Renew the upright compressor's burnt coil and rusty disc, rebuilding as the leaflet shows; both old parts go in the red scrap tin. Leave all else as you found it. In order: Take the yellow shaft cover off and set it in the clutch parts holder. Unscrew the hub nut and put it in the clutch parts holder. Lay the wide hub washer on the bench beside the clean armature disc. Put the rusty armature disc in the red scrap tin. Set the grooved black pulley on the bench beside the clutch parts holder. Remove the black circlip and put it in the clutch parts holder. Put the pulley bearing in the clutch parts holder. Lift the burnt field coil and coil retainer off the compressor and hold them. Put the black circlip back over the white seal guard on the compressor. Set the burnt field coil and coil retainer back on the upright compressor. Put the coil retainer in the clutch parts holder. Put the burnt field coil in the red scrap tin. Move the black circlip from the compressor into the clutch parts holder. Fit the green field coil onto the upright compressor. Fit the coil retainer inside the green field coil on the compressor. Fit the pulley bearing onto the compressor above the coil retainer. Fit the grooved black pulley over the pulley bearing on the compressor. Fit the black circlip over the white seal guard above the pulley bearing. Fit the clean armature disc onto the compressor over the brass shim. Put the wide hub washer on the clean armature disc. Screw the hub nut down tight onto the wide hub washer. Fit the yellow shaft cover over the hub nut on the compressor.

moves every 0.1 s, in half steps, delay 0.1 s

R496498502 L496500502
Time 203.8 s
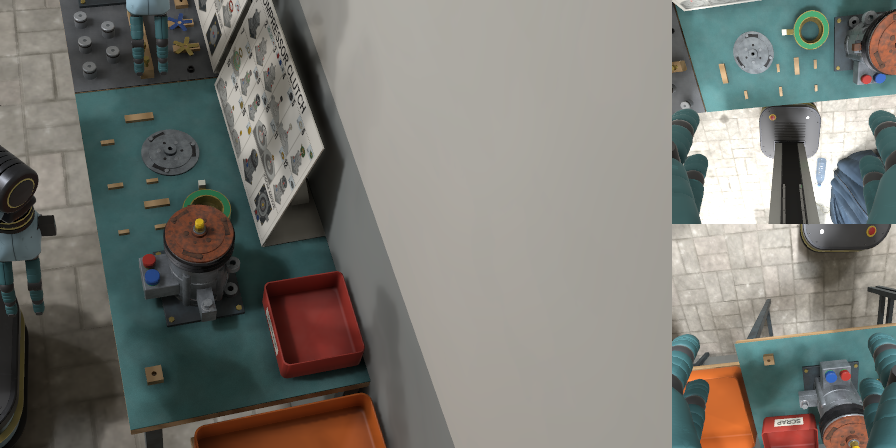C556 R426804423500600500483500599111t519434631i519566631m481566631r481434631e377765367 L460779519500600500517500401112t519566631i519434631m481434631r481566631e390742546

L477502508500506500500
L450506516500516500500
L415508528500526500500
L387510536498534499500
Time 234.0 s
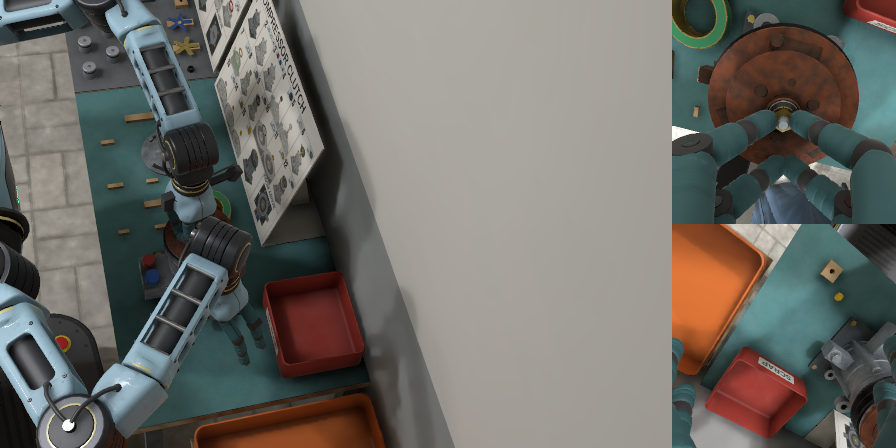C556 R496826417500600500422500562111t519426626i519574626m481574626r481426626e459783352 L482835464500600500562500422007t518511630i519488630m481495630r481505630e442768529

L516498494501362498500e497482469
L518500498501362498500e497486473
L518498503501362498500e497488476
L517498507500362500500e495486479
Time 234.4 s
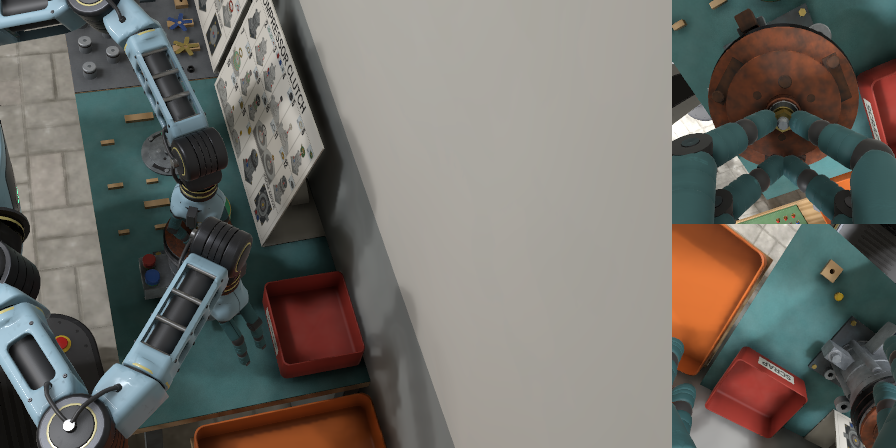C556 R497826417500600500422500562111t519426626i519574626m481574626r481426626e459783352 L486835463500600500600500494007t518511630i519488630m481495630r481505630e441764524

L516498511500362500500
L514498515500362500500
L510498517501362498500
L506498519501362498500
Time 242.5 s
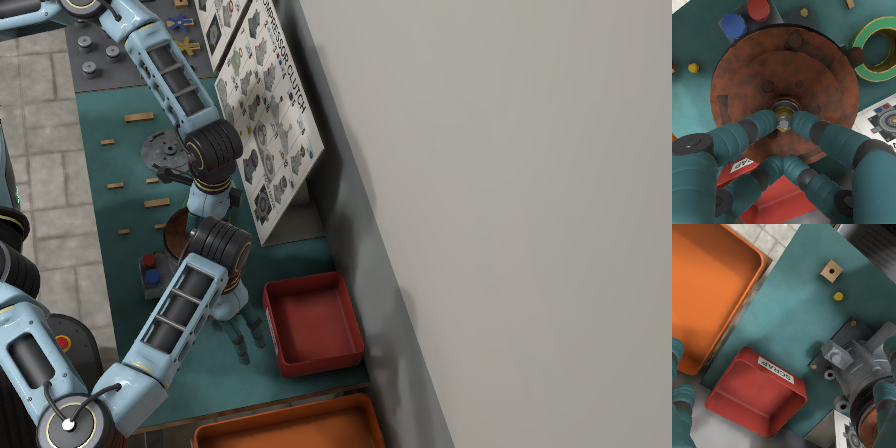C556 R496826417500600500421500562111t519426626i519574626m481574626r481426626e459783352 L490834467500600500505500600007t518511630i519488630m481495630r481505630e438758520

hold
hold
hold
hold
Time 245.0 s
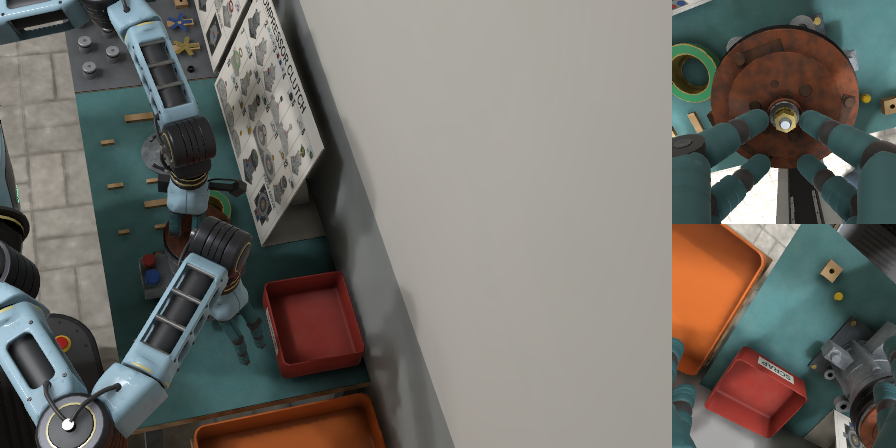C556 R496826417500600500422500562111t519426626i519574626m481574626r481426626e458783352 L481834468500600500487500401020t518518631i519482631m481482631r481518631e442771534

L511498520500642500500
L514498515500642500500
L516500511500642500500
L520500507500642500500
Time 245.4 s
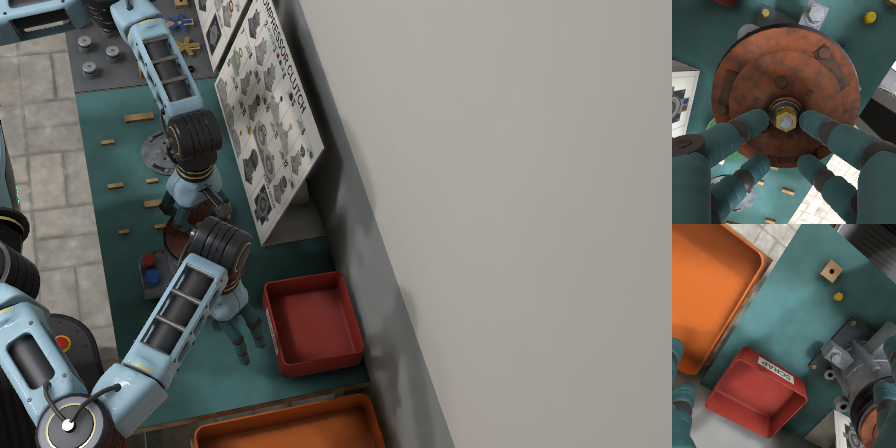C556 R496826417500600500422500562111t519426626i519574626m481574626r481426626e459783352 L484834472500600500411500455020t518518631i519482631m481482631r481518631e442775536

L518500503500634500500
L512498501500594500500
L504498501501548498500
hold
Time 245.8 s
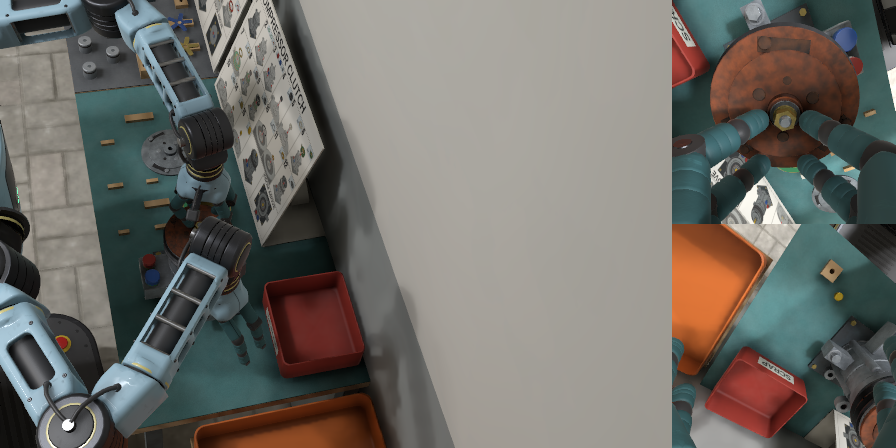C556 R496826417500600500422500562111t519426626i519574626m481574626r481426626e459783352 L487835472499600500402500521020t518518631i519482631m481482631r481518631e443777535

hold
hold
L500500500500510500500t500495500i500505500m500505500r500495500
L501500498500520500500
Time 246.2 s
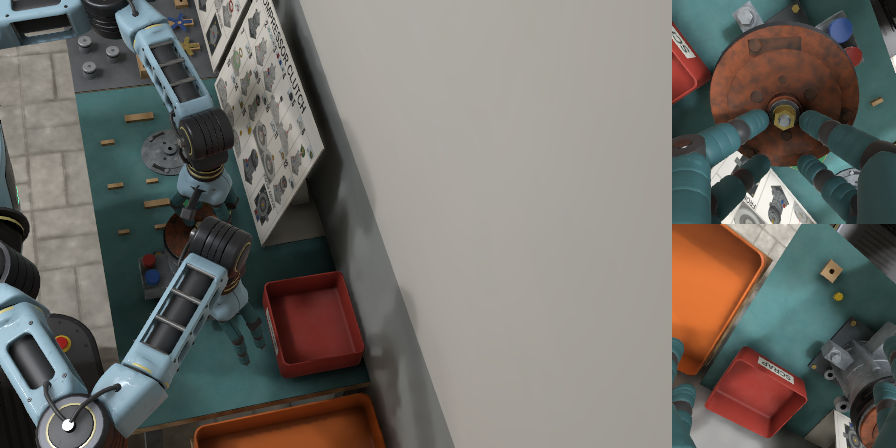C556 R496826417500600500422500562111t519426626i519574626m481574626r481426626e459783352 L487834472500600500404500527020t518518631i519482631m481482631r481518631e443777535

L501500498500518500500t500495500i500505500r500495500
Lt501500500i500505500m500505500r500495500
Li500505500m500505500r500495500
L496500502i500501500r500495500
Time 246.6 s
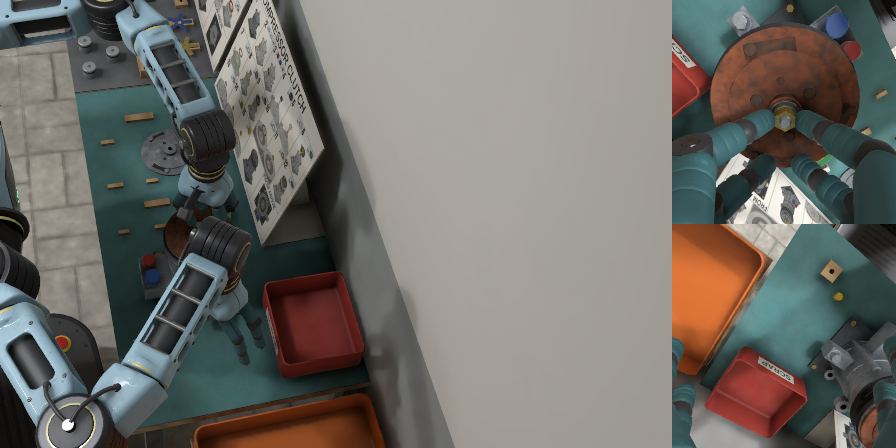C556 R496826417500600500422500562111t519426626i519574626m481574626r481426626e459783352 L488834472500600500407500536012t518514631i519487631m481487631r481513631e443778534

L496500502500498500500m500505500r500495500
Li500499499m500505500r500495500
Lm500505500r500496500
L496498502500498500500t499496498i500508497m500505497r500495497
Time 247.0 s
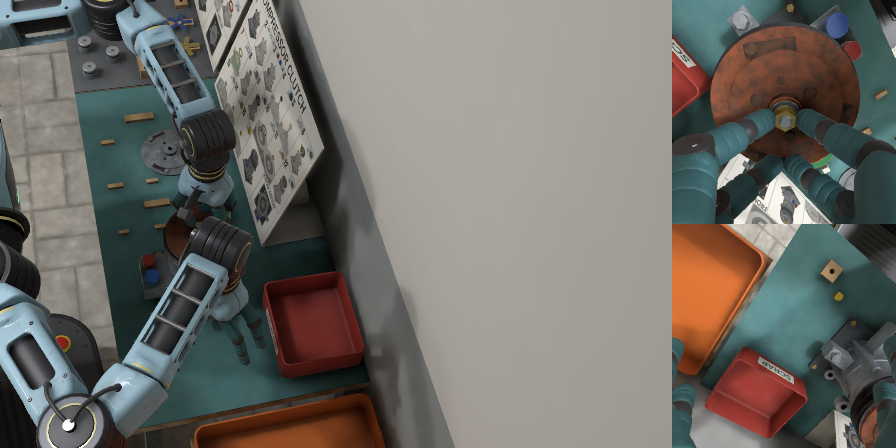C556 R496826417500600500422500562111t519426626i519574626m481574626r481426626e459783352 L488835472500600500406500535013t519515631i519486632m481492631r481507631e443778534

L496498502500494500500t499489496i500518493m500513492r500486492
L494498501500486500500t500484493i500526488m500521487r500477486
L492500501500470500500t500484493i500525487m500522487r500477486
L488500504498450499500i500525487
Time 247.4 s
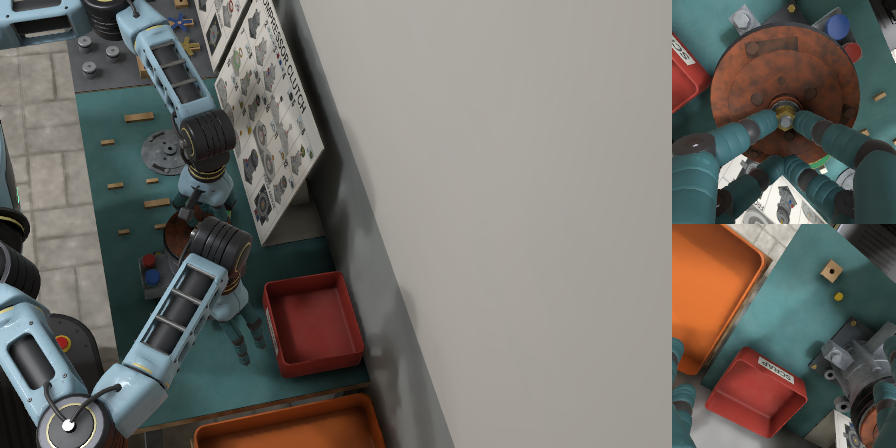C556 R497826417500600500422500562111t519426626i519574626m481574626r481426626e459783352 L488834472500600500405500532008t518513630i519489631m481494630r481505630e443778534

L483498503498416499500e498484503
L478498500500388500500
L476498496500370500500
L477498491500364500500
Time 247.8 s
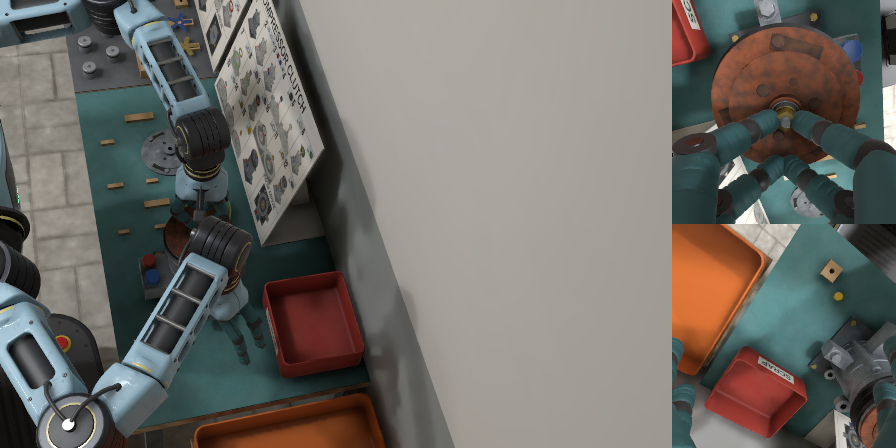C556 R496826417500600500421500562111t519426626i519574626m481574626r481426626e458783352 L485834472500600500402500478007t518513630i519489631m481495630r481505630e442775536

L479498488500362500500
L483498483500362500500
L487498481500360500500
L490500479500360500500
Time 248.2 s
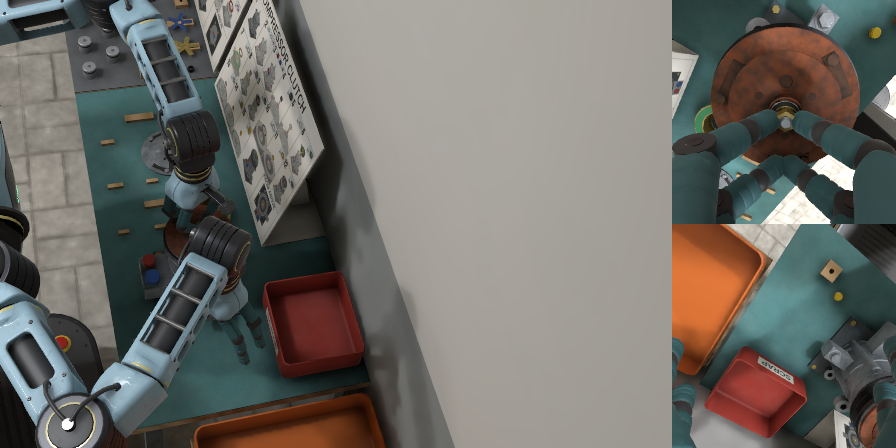C556 R496826417500600500421500562111t519426626i519574626m481574626r481426626e458783352 L482834470500600500442500418007t518513630i519489631m481495630r481505630e442772535

L496498478500360500500
L500498478498362499500e499478473
L507500480498362499500
L511498481498362499500
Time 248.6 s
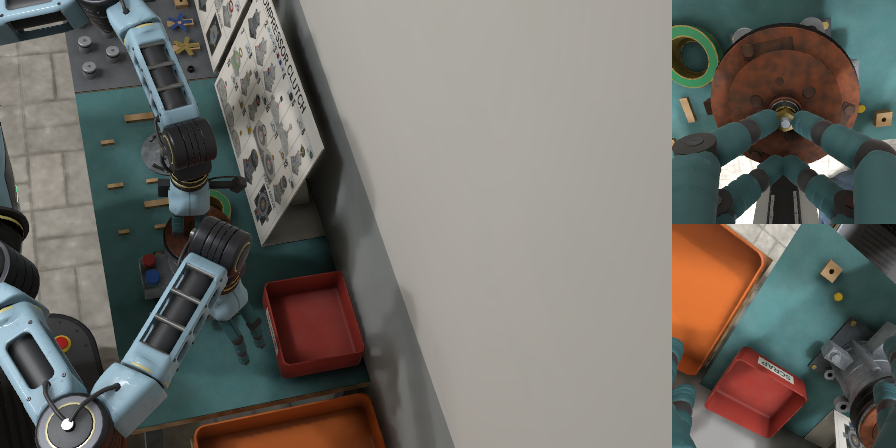C556 R496826417500600500422500562111t519426626i519574626m481574626r481426626e459783352 L481834466500600500533500406007t518512630i519489631m481495630r481505630e442768530

L516498484500360500500t501486494i499525486
L518498488500362500500
L520500492501362498500
L521498498501362498500
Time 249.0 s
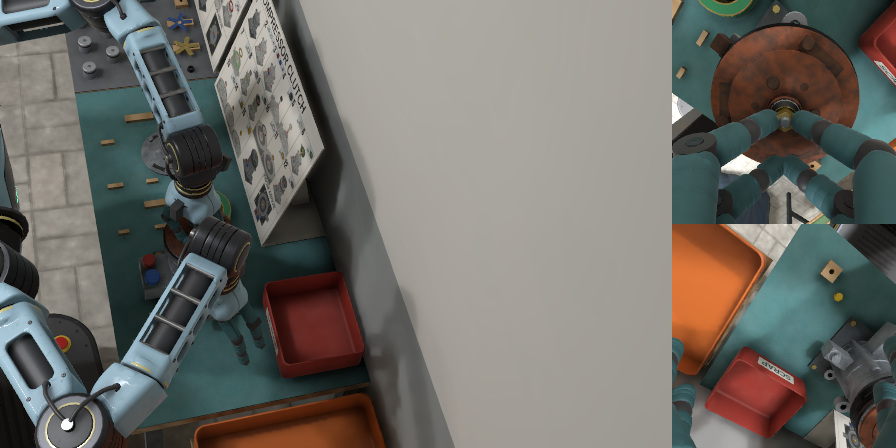C556 R496826417500600500422500562111t519426626i519574626m481574626r481426626e459783352 L483834463499600500588501453007t519512630i519489631m481495630r481505630e442767526

L522498503501360498500i499525486
L521498508498360499500i499525486
L520498514500362497500i499525486e493480483
L517498517501362498500i499525486e491480484
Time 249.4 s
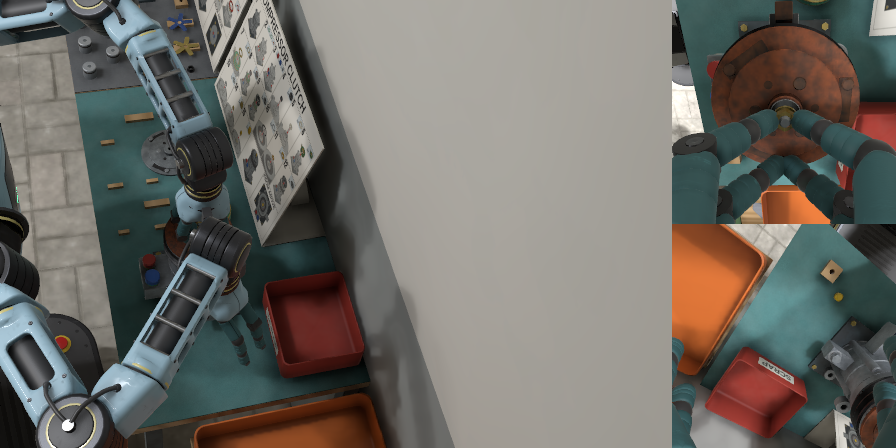C556 R496826417500600500422500562111t519426626i519574626m481574626r481426626e459783352 L487834463499600500594500535007t519512630i519489631m481495630r481505630e441764522

L512498521500362500500i499525486e490476486
L508498523500362500500i499525486e491478491
L504498525500362500500i499525486
L500498524501370498500i499526486
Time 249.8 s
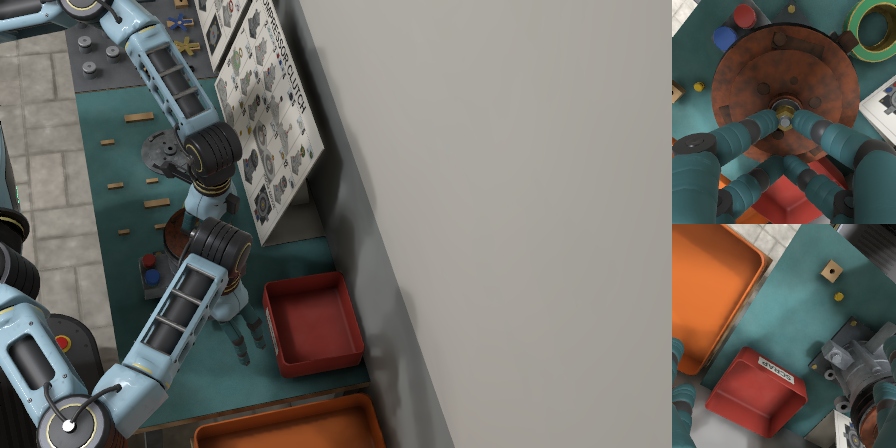C556 R497826417500600500422500562111t519426626i519574626m481574626r481426626e459783352 L490834466500600500536501593007t519512630i519489631m481495630r481505630e439760521

L497498518501408498500i499526486
Li499525486
L497500505500486500500i499526486
Li499526486
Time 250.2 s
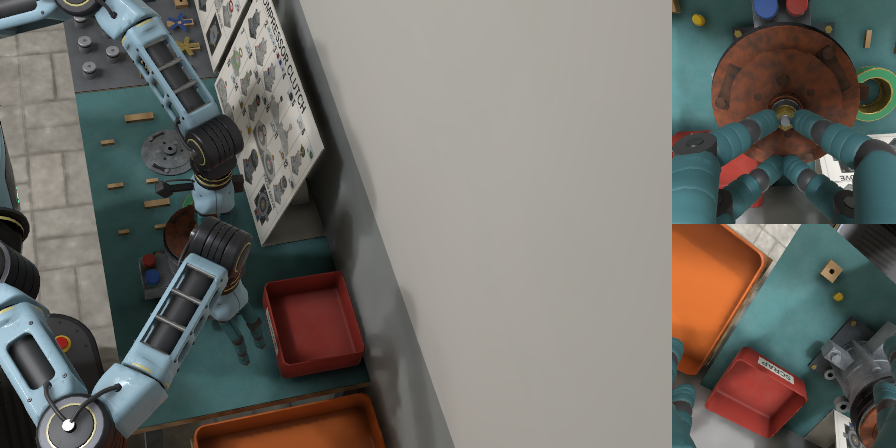C556 R496826417500600500422500562111t519426626i519574626m481574626r481426626e459783352 L491834469500600500476500597007t519512630i519489631m481495630r481505630e438757520

Li499526485
Lt500489496i499520490m500517491r500483491
L498498503500504500500t500496498i500507497m500506497r500494497
L497498500500514500500t500501500i500499500m500499500r500501500
L496500495500552500500t500503500i500497500m500497500r500503500
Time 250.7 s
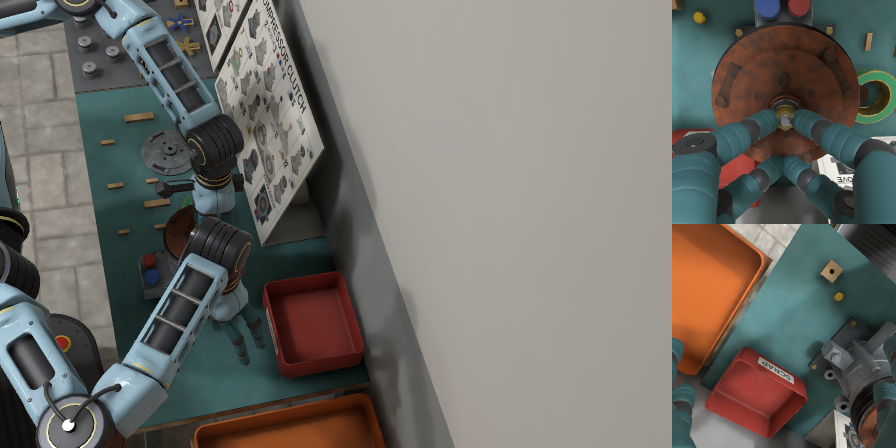C556 R496826417500600500422500562111t519426626i519574626m481574626r481426626e459783352 L491834469500600500476500597008t519513630i519489631m481494630r481505630e438757520

L496500488500596500500t500505500i500496500m500495500r500505500
L493500483500628500500t500507500i500495499m500491500r500510500
L489500480500640500500t500503501i500495500m500491501
L485498482500642500500i500497500r500507501
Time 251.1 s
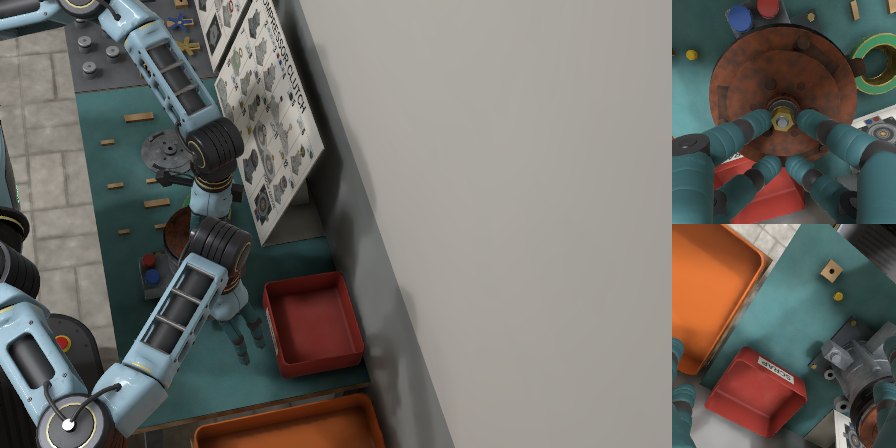C556 R496826417500600500422500562111t519426626i519574626m481574626r481426626e459783352 L490834467500600500522500597018t519518630i519484631m481489630r481510630e439760521

L481498485498642499500i500499500r500504500
L479498488498642499500m500498500
L476500493498642499500
L475500497500642500500m500499500r500501500
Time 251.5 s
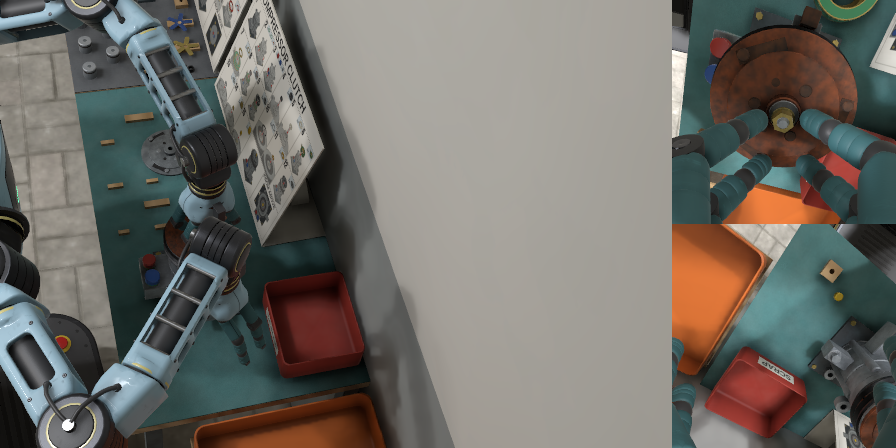C556 R496826417500600500422500562111t519426626i519574626m481574626r481426626e459783352 L488834463500600500593500536021t519518631i519481631m481483631r481518631e441764523

L474500502500642500500
L477498508500642500500
L476498513500642500500
L480498518500642500500e501514527
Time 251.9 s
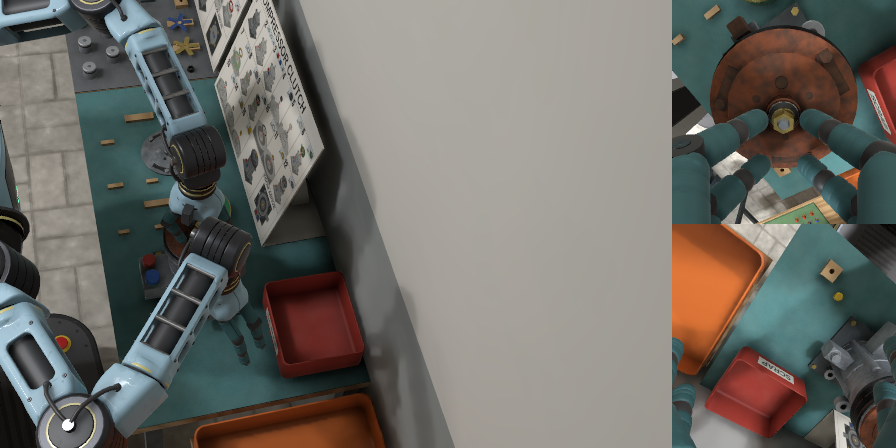C556 R496826417500600500422500562111t519426626i519574626m481574626r481426626e459783352 L484834463500600500592500462021t519518631i519481631m481482631r481518631e442767526

L483500520500642500500e500512524
L488500521500642500500
L492500521500642500500
L498498523500642500500
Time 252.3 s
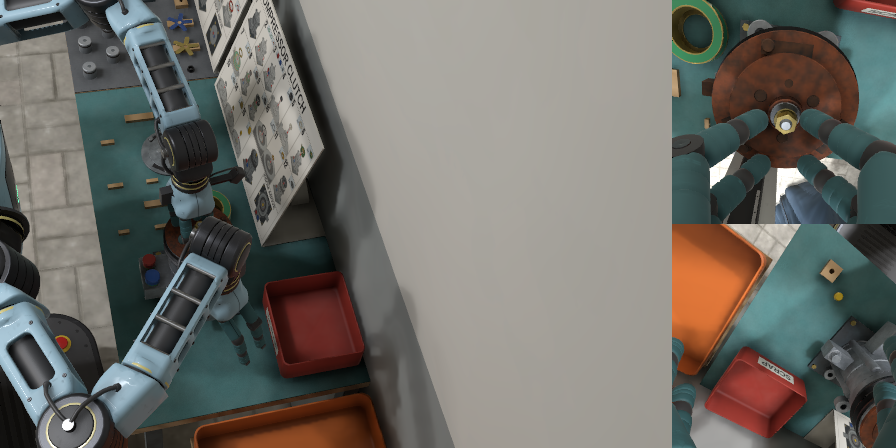C556 R496826417500600500422500562111t519426626i519574626m481574626r481426626e459783352 L482834466500600500530500405021t519518631i519481631m481482631r481518631e442769531

L503498524500642500500
L508500523500642500500
L511500520500642500500
L514500515500642500500
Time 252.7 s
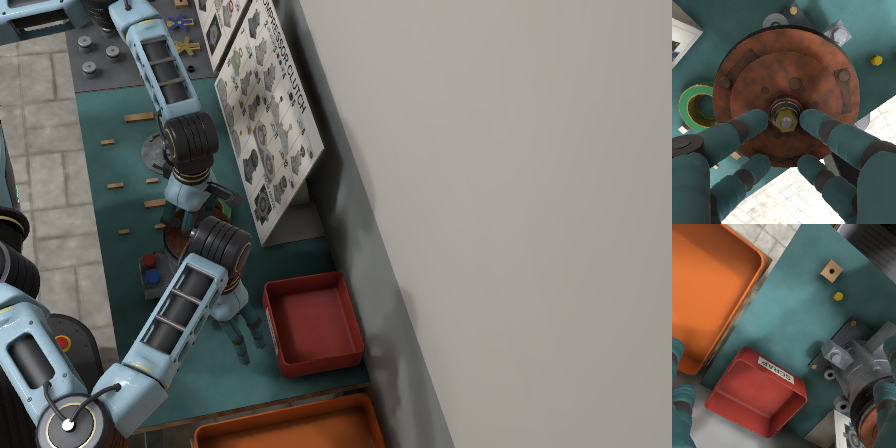C556 R496826417500600500422500562111t519426626i519574626m481574626r481426626e459783352 L482834470500600500447500415021t519518631i519481631m481482631r481518631e442773535

L516498511500642500500
L518500505500642500500
L518498503500634500500
L512500501500594500500
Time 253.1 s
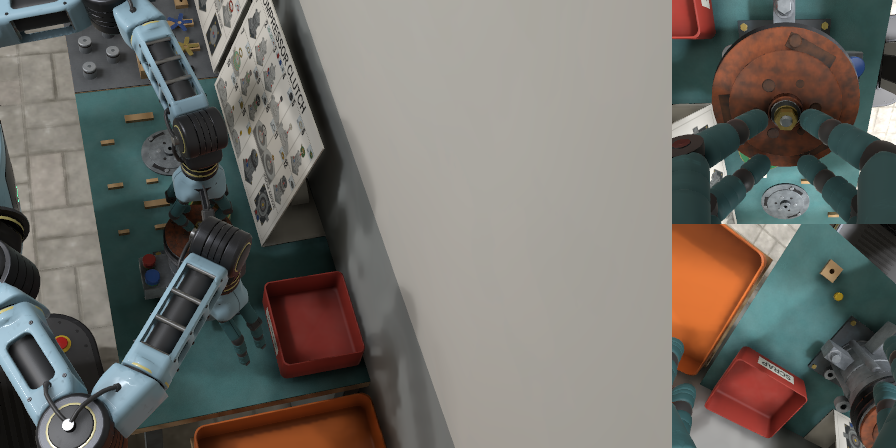C556 R496826417500600500422500562111t519426626i519574626m481574626r481426626e458783352 L486834472500600500400500496021t519518631i519481631m481482631r481518631e443777536

L506498502500548500500
hold
hold
hold
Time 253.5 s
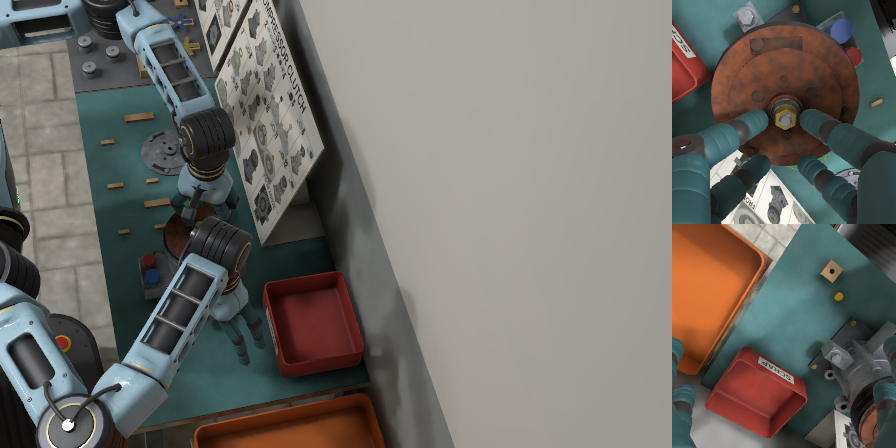C556 R496826417500600500422500562111t519426626i519574626m481574626r481426626e459783352 L487834472500600500404500527021t519518631i519481631m481482631r481518631e443778535

L496500499500502500500t499495500i500504500m500505500r500496500
hold
L496500499t500495500i500504500r500496500
Lt500495500i500504500m500505500r500496500
Lt500500499i500504500m500505500r500496500
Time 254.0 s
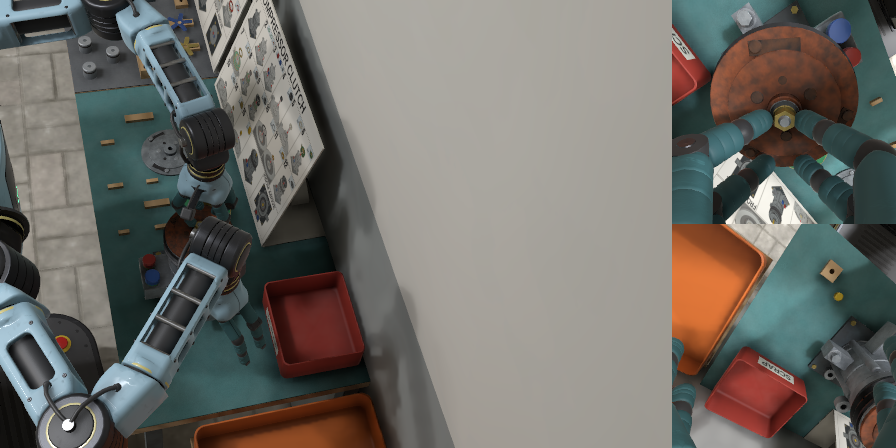C556 R496826417500600500422500562111t519426626i519574626m481574626r481426626e459783352 L487834472499600500404499528013t519514631i519485631m481487631r481514631e443778535

L497500500501498498500i500502500r500496500
Lt500501499i500499500m500505500r500496500
L497500500500498500500i500499500m500505500r500496500
Lt500501500m500505500r500496500e498494499
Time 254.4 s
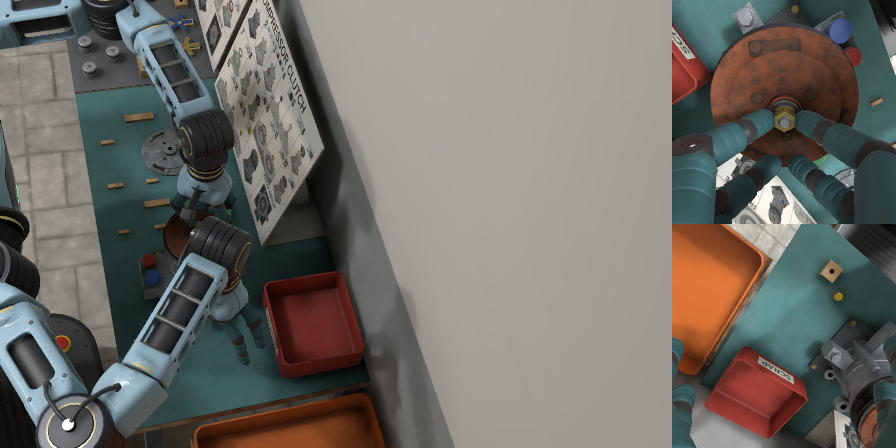C556 R496826417500600500422500562111t519426626i519574626m481574626r481426626e459783352 L487834472500600500404500527013t518515631i519486631m481491631r481511631e443778535

L496498502500496500500r500496500
L496498502500494500500r500496500
L494498501500486500500t500494498i500510496m500509495r500491496
L492500501498470499500t500488495i500520491m500518489r500483490
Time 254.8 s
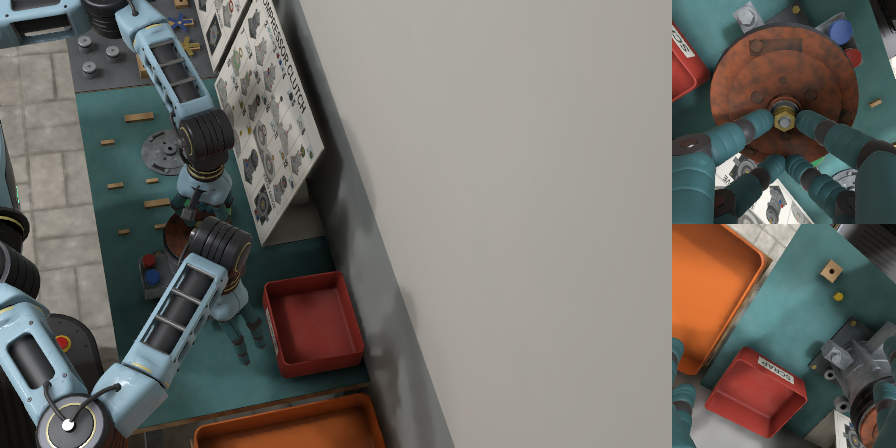C556 R496826417500600500422500562111t519426626i519574626m481574626r481426626e459783352 L487834472500600500403500525014t518515631i519485631m481494632r481508631e443777535

L489500502498450499500t500486494i500523489m500522486r500479487
L483500500500418500500m500522487
L478498500500388500500t500487494i500522489m500522486r500478487
L476498496500370500500t500486494m500523486
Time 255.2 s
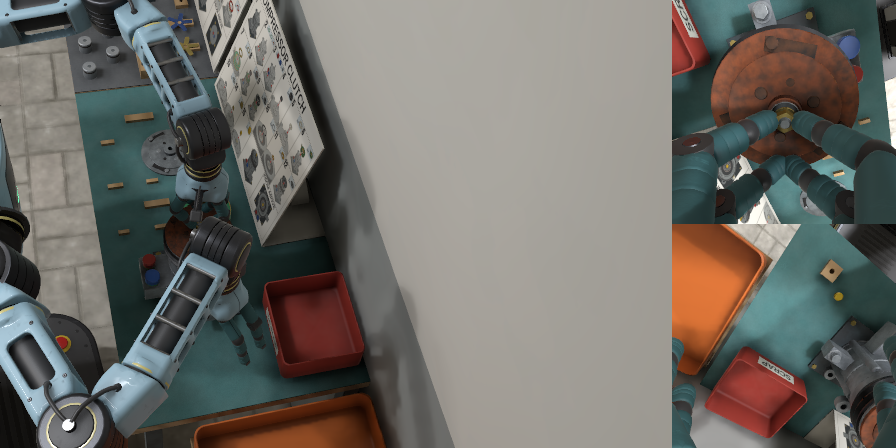C556 R496826417500600500422500562111t519426626i519574626m481574626r481426626e459783352 L486834472500600500400500498008t518512629i519489630m481496630r481506630e442776536

L477498491500364500500
L480498486500362500500
L483498483500362500500
L487498481500362500500e499478480
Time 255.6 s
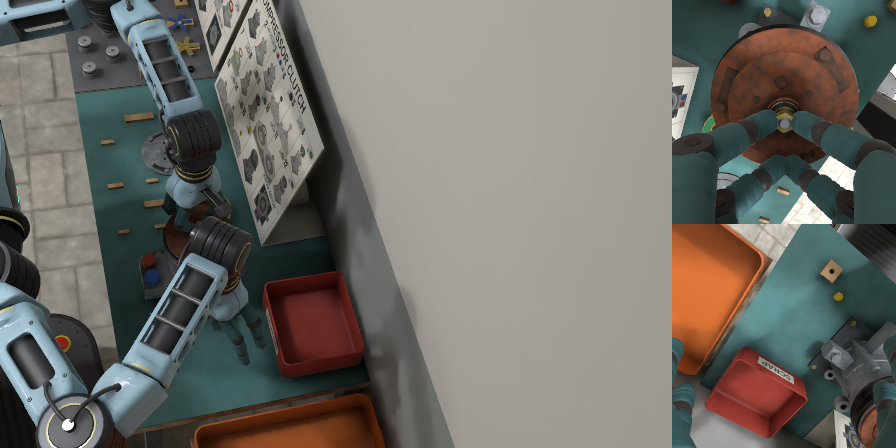C556 R496826417500600500422500562111t519426626i519574626m481574626r481426626e458783352 L482834470500600500441500420007t518512629i519489630m481496630r481506630e442773535

L492498480500362500500e499478477
L498498479500362500500e499478473
L500498478500362500500
L507498480498362499500
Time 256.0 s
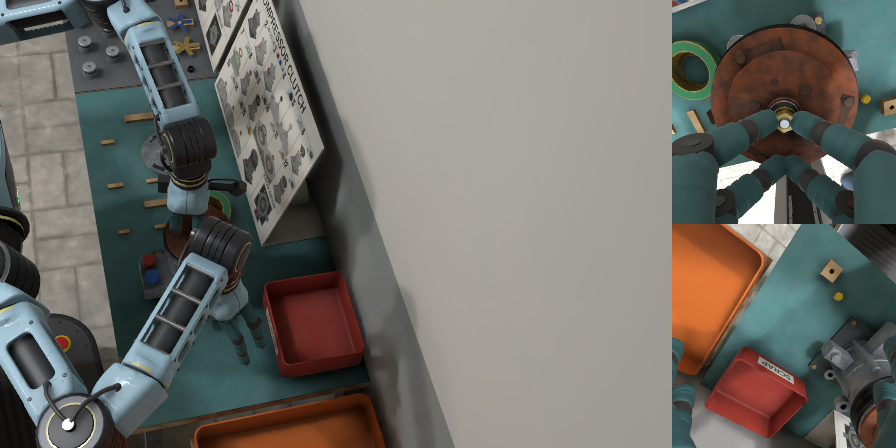C556 R496826417500600500422500562111t519426626i519574626m481574626r481426626e459783352 L481834467500600500510500401007t518512629i519489630m481496630r481506630e442770532

L510498482498362499500
L513498485500362500500i500523488
L517498490500362500500
L519500494500362500500
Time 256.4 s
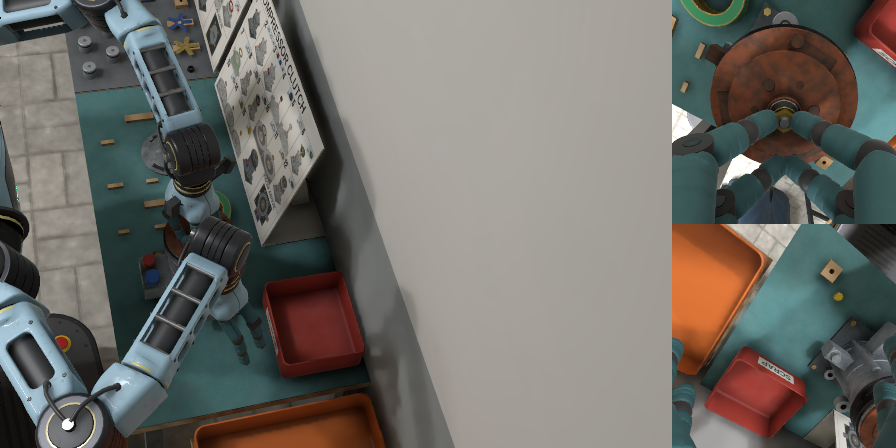C556 R496826417500600500422500562111t519426626i519574626m481574626r481426626e459783352 L483834464500600500581500441007t518512629i519488630m481496630r481506630e442767527

L520498499501362498500
L519498504501362498500
L519498508501362498500e493480478
L516498511501362498500
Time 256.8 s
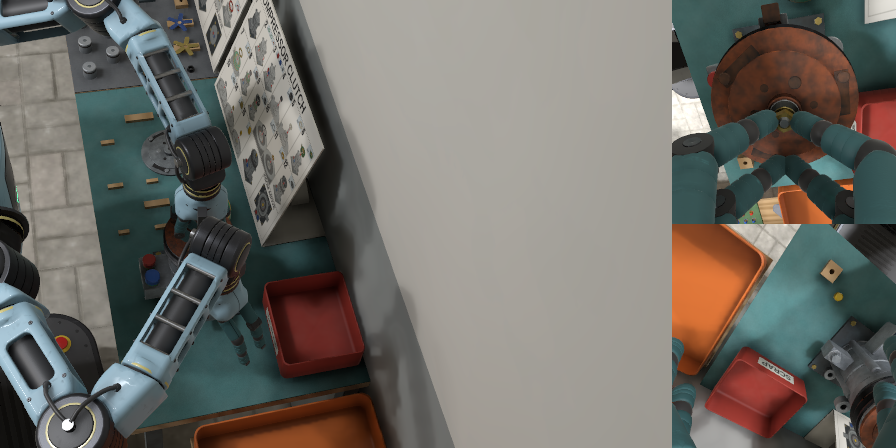C556 R496826417500600500422500562111t519426626i519574626m481574626r481426626e459783352 L487834463499600500598501522007t518512629i519489630m481496630r481506630e441765523

L514498515500362497500
L511498520500362497500
L507498522500362500500
L503498524500362500500
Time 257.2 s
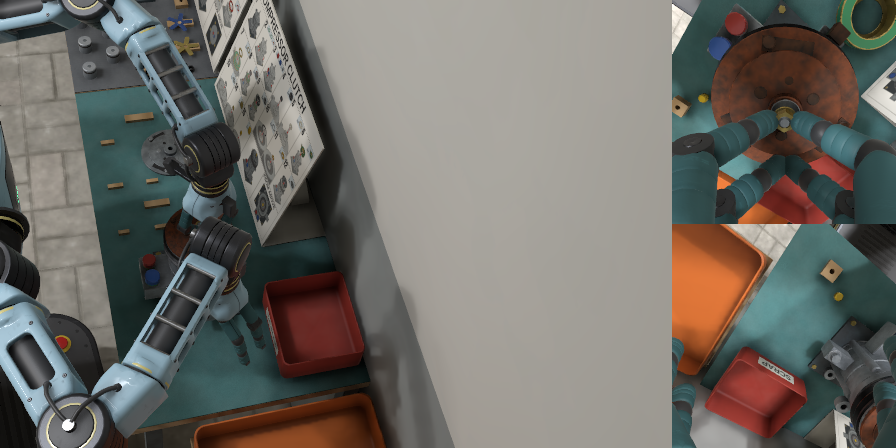C556 R496826417500600500422500562111t519426626i519574626m481574626r481426626e459783352 L490834465500600500549500587007t518512629i519489630m481496630r481506630e440761521

L500498522500370500500
L496496517500408500500
L496494509
L497494505500486500500
